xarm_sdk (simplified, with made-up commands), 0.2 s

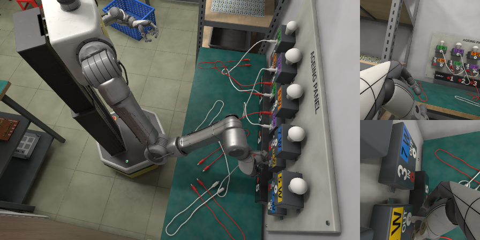R 525 -684 1001, 85 2 -53, -43 -56 -71, 0, tips 18 39 121, 19 61 123, 7 48 68, -11 46 61. L 360 186 940, 17 -84 -52, -90 8 -42, 11, tips 17 -32 122, 18 -70 124, 7 -47 80, -11 -44 71. Base. Camera 142 -787 1868, 15 42 -90, 92 -38 -2
right.set_servo_cartesian([525.2, -684.2, 1001.0, -127.0, -27.8, -69.0])
right.set_gripper_position(0)
right.move_thumb(17.9, 39.4, 121.4)
right.move_index(19.1, 61.5, 123.0)
right.move_middle(6.9, 48.2, 68.5)
right.move_ring(-11.1, 46.1, 61.3)
left.set_servo_cartesian([359.8, 186.0, 939.7, -140.7, -47.9, -126.3])
left.set_gripper_position(89)
left.move_thumb(16.5, -31.6, 122.2)
left.move_index(17.8, -70.2, 123.9)
left.move_middle(7.1, -47.1, 79.6)
left.move_ring(-10.8, -43.9, 70.9)
base.move(0.0, 0.0, 0.0)

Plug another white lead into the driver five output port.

right.set_servo_cartesian([526.4, -685.2, 1000.7, -127.1, -27.8, -68.9])
right.move_thumb(22.3, 73.5, 102.5)
right.move_index(26.4, 30.3, 98.7)
right.move_middle(6.9, 48.2, 69.1)
right.move_ring(-11.1, 46.1, 61.5)
left.set_servo_cartesian([359.7, 185.8, 939.8, -140.6, -47.8, -126.4])
left.set_gripper_position(91)
left.move_thumb(16.1, -31.8, 122.2)
left.move_index(17.9, -70.5, 123.0)
left.move_middle(7.1, -47.2, 79.8)
left.move_ring(-10.8, -44.0, 70.8)
base.move(0.2, -0.1, 0.0)
